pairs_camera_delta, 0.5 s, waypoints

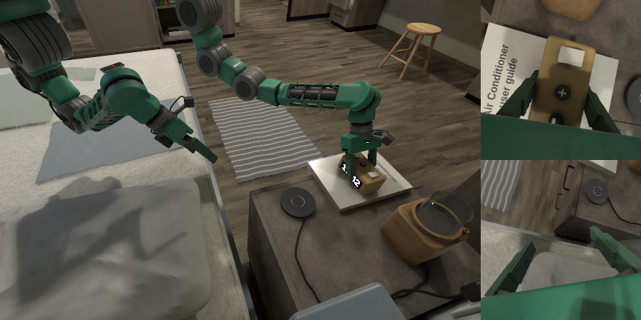R -109 -21 641, 56 51 66, 63 26 -73, 104. L 388 48 731, 15 94 31, -95 22 -20, 69. Base. Camera 681, -1 -68 -73

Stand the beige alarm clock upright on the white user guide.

R: position x=+0 y=+0 z=+0 | L: position x=+0 y=+1 z=+0 rotation rx=-0.1 ry=+0.0 rz=+0.0 grip=+18 | base forward=+0 left=+0 turn_left=+0.0
